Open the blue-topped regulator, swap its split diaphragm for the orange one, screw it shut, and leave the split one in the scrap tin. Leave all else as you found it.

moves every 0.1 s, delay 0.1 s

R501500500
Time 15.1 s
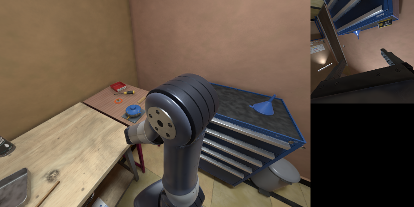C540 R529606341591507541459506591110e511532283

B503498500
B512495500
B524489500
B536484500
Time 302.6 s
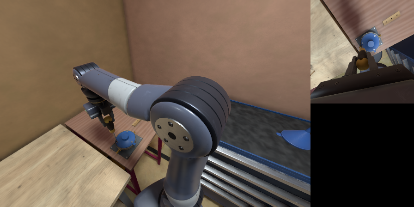C540 R445599331500600500562500579030e513530280

R502499500500441499500
R502500500500442499500
R502500500500441500500
R501499500500441500500
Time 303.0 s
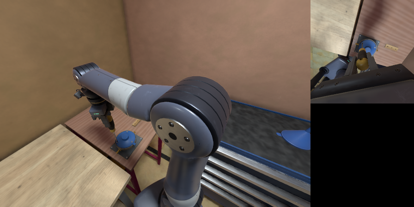C540 R446599331500600500478500597030e513530279

R501499500500441499500
R501500500500441499500
R501500500500441499500
R501500500501442500500
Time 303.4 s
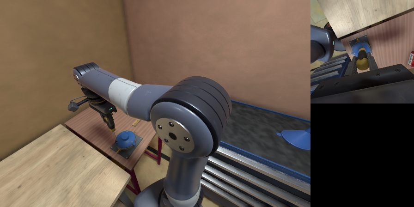C540 R446599331500600500410500544030e513530279

R501500500501446500500
R502503500500465500500
R501507500
R501506500500498500500
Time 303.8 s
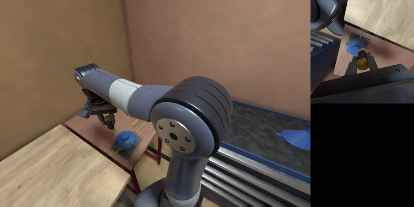C540 R446600331500600500401500483030e514530279

R501503500
hold
hold
R501503500500525500500
R501503500499549500500
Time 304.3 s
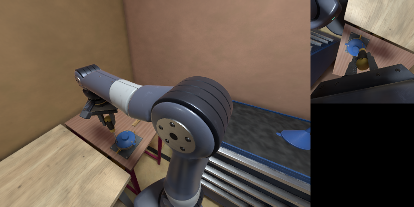C540 R446600331500600500402500482030e514530279

R501503500499558500500
R501503500499559500500
R501503500500559500500
R500503500500561500500
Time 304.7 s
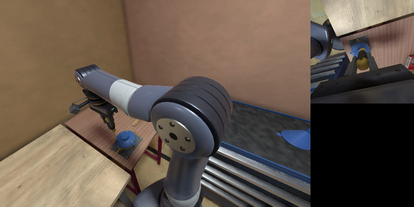C540 R446600331499600500418499557030e514530279

R500503500499560500500
R501503500499559501500
R501503500499559501500
R500503500499559501500
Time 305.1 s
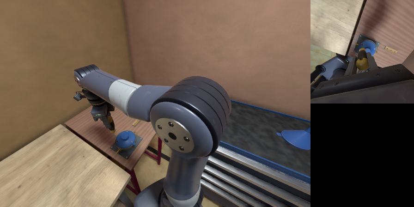C540 R446600331500600500493500600030e513530279

R500503500499560500500
R500503500499561501500
R501503500499560501500
R501503500499560501500
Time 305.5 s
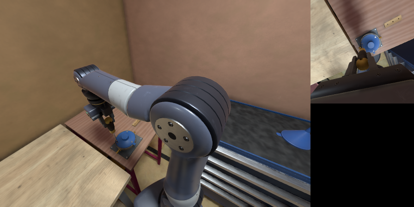C540 R445600331500600500572500570030e513530280

R501503500499561501500
R501503500499561501500
R501503501499561501500
R501503501499560501500
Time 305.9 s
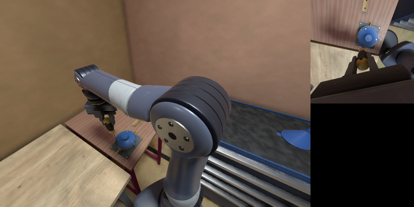C540 R445600331500600500599500489030e513530280

R501503500499559501500
R501503500500560501500
R501503500500559500500
R501503500499557500500
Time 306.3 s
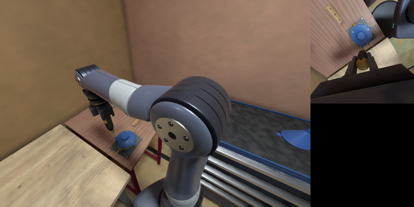C540 R446600331500600500555500416030e513530280

R501503500500535500500
R501503500500514500500
hold
hold
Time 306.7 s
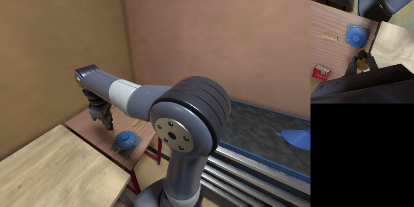C540 R446600331500600500504500400030e513530280

R501499500
R501495500500496500500
R501494500500476500500
R500497500500454499500
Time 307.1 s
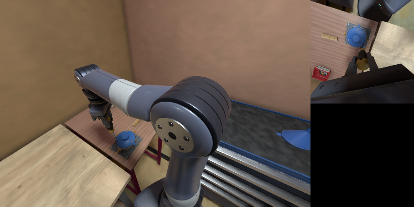C540 R446599331500600500506500400030e513530279

R500499500500443499500
R500500500500442499500
R501500500500440500500
R501500500500442500500
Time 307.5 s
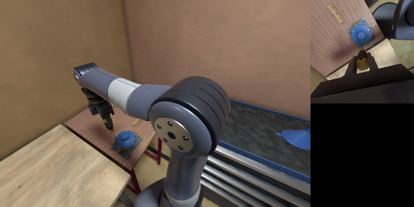C540 R445599331500600500574500433030e513530280

R501499499500442499500
R501499499500441499500
R501500500500441499500
R501500500500442500500
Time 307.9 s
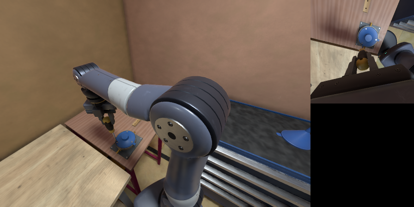C540 R445599331500600500599500514030e513530280

R501500499500440500500
R501499499501442499500
R501499500501441499500
R502499500500441499500
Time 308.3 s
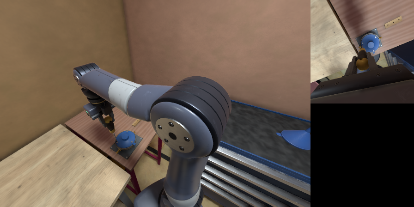C540 R445599331500600500553500585030e513530279

R502500500500440499500
R501500500500441499500
R501499500500442500500
R502499500500441500500
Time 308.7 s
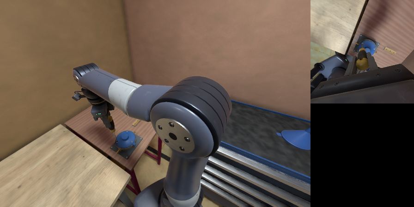C540 R446599331500600500467500594030e513530279

R502499500500441499500
R501500501501442499500
R501500501501442500500
R501500500500445500500
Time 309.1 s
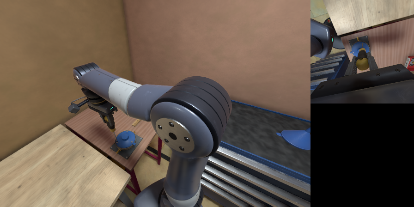C540 R446599331500600500406500535030e514530279

R501504500500465500500
R501507500500487500500
R501505500
hold
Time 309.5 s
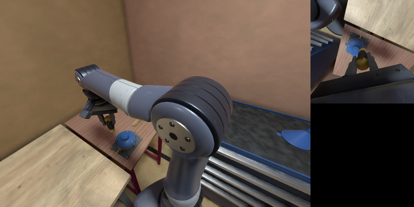C540 R446600331500600500402500483030e514530279

hold
R501503500500525500500
R501503500500549500500
R501503500499558500500
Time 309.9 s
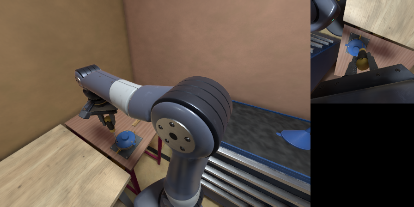C540 R446600331500600500400500497030e514530279

R501503500499559500500
R501503500499560500500
R500503499500559500500
R500503499500560500500
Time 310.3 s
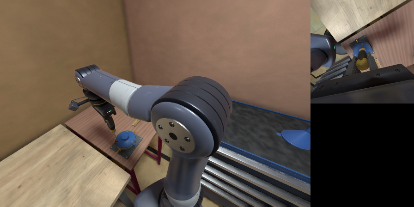C540 R446600331500600500433500574030e514530279

R501504500499561501500
R501504501499560501500
R500504500499560501500
R500504500499559501500
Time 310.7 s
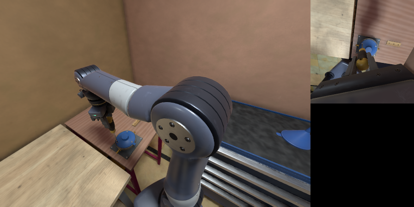C540 R446600331500600500515500599030e513530279

R500504500499559501500
R500504501499560501500
R500504501499561501500
R501504501499561501500
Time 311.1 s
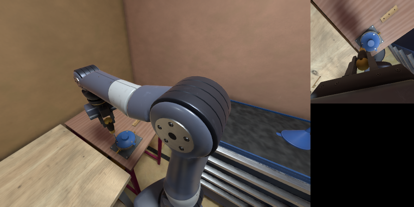C540 R445600331500600501585500552030e513530280

R501504500499558501500
R501504500500545501500
R501500500500494500500
hold
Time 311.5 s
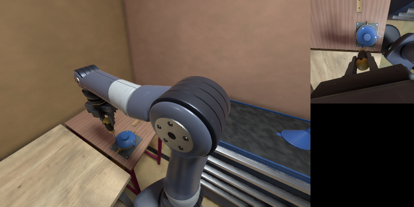C540 R445600331500600501598500478030e513530280

hold
hold
hold
R501493500
R501487500500496500500
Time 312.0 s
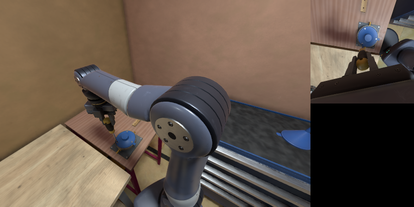C540 R445600331500600500600500495030e513530280

R502486500500477500500
R503489500500457499500
R505490500500448499500
R507490500500447499500
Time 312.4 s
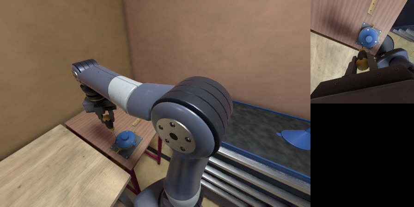C540 R446595331500600500596500529030e514530279

R510490500500447499500
R512491500500446500500
R513493501500446500500
R513494501500446499500
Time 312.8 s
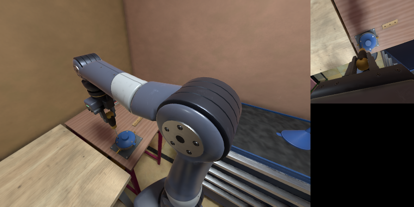C540 R449591331500600500546500589030e516530278

R513495500501446499500
R514497501501447499500
R514499501500447499500
R513501501500446499500
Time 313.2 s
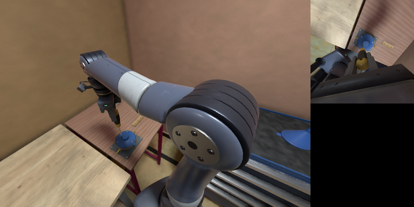C540 R455589332500600500468500595030e520529275

R512502501500446499500
R511503501500447499500
R510505501500447499500
R508506501500447500500
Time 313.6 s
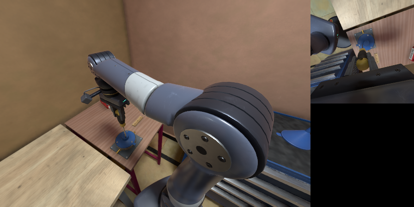C540 R460590332500600500409500542030e522529273

R506507501500448500500
R504508501500450500500
R502505500501469500500
R501501500501488500500
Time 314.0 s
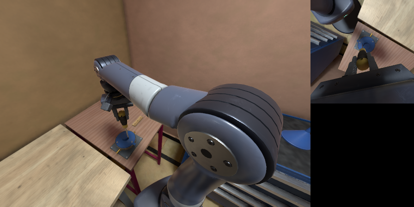C540 R462594333500600500406500466030e523529272

R501499500500498500500
hold
hold
hold
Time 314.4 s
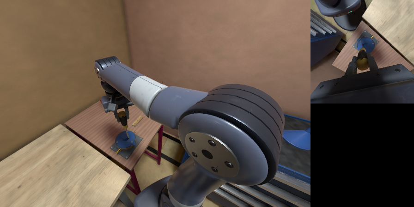C540 R462594333500600500410500457030e523529272

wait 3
R508503498
R514506496
R510506496
R504506499
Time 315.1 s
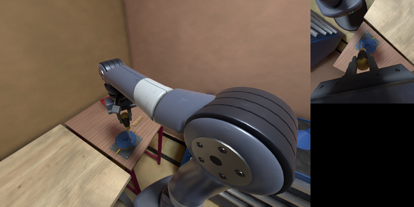C540 R466596332500600500410500457030e525529270

R501507500
R501507500
R500506500
R500506500500504500500
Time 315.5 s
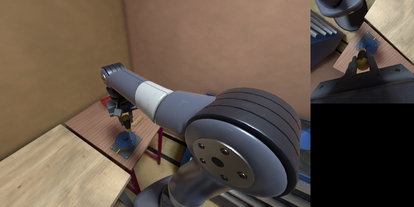C540 R466599331500600500410500457030e525529270

R501504500500524500500
R501504500500546501500
R501504500499556501500
R501503500499558501500
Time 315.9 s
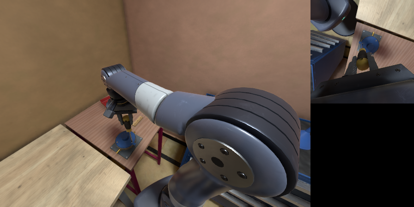C540 R466599331500600500400500501030e525529270

R501503499500559501500
R500503499500558501500
R500503500499559501500
R500503500499560501500
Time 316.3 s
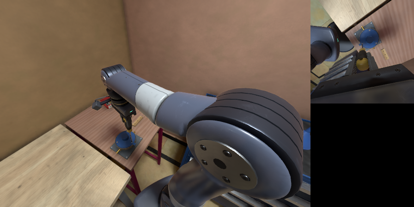C540 R466599331500600501437499578030e525529270

R500503500499558501500
R500503499499560501500
R500503500499560501500
R500503500499559501500
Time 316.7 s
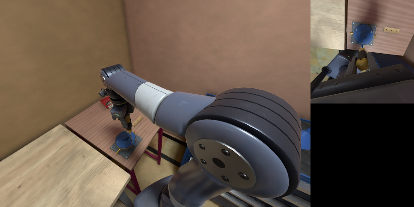C540 R466599331500600501520499598030e525529270

R500503500499559501500
R500503500499559501500
R500503500499559501500
R500503500499560501500
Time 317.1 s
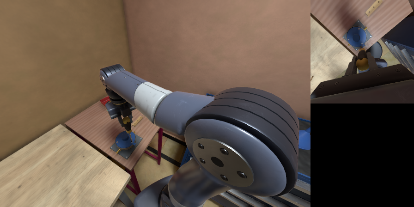C540 R466599331500600501588499547030e525529270

R501503500499558502500
R501503500499560502500
R500503500499559501500
R500503500499559501500
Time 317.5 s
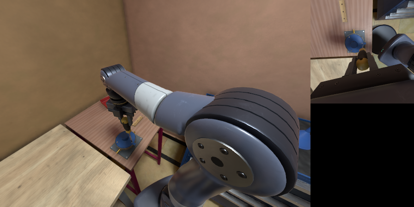C540 R466599331500600501593500463030e525529270

R500503500499559501500
R501503500499558502500
R501503500499560502500
R501503500499556501500
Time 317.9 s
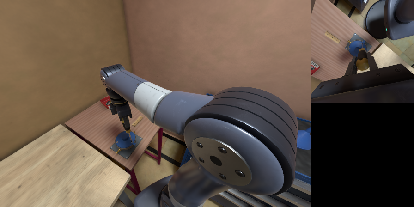C540 R466599332500600500531500405030e525529270

R500503500499535501500
R500503500500513500500
hold
hold
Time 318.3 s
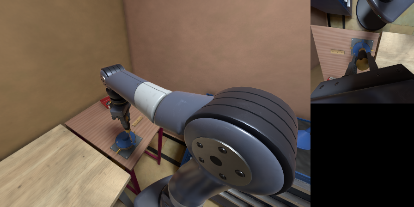C540 R466599332500600501489501401030e525529270

R501499500
R501495500499496501500
R500494500499476500500
R500497500500454499500
R500499500500444499500
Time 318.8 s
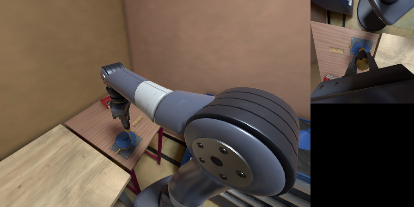C540 R466598331500600500505500400030e525529270

R501499500500442500500
R501500500500442500500
R501500499500441499500
R500500499500441499500
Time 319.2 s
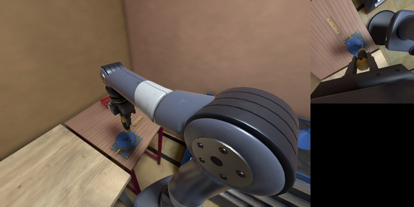C540 R466598331500600500579500438030e525529270

R501500500500442499500
R501500500500442500500
R501499500500442500500
R501499500500441499500
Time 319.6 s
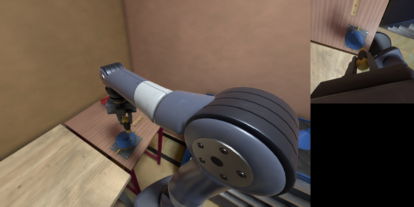C540 R466598331500600500598500521030e525529270

R501499500500442499500
R501500500500441499500
R502500500500442499500
R502500500500440499500
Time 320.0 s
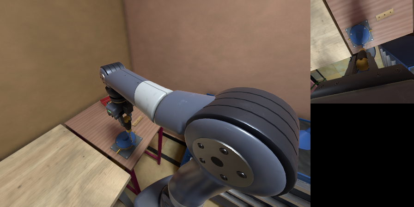C540 R466598331500600500547500589030e525529270

R501499500500441500500
R501499500500441500500
R501500501501441500500
R501500501501441499500
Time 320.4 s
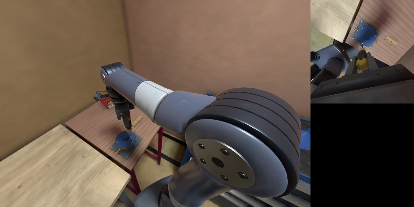C540 R466598331500600500460500592030e525529270

R501499500500442499500
R500499500500441499500
R500501501500444499500
R501504501500465500500
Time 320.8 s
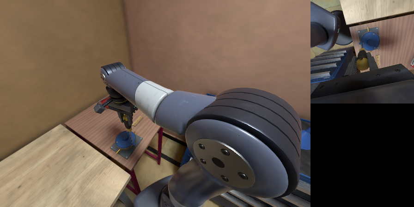C540 R466598331500600500404500528030e525529270

R501507500500491500500
R501505499500523500500
R501503499500547501500
R501503500499556501500
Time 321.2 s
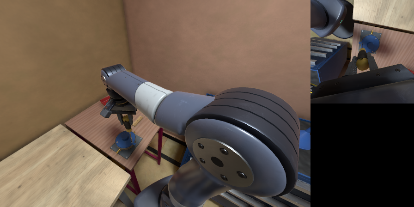C540 R466599331500600500401500513030e525529270

R501503500499559501500
R500503499499561501500
R500503499500559501500
R500503499499560501500
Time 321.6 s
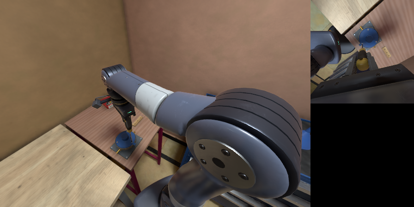C540 R466599331500600501444499583030e525529270

R500503500499559501500
R500503500499559501500
R500503500499560501500
R500503500499559501500
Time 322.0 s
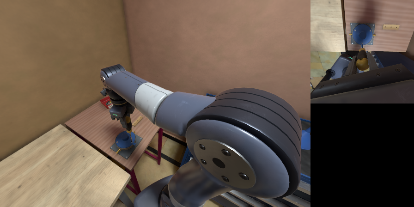C540 R466599331500600501529499596030e525529270

R500503500499559501500
R500503500499561501500
R500503500499560501500
R500503500499561501500
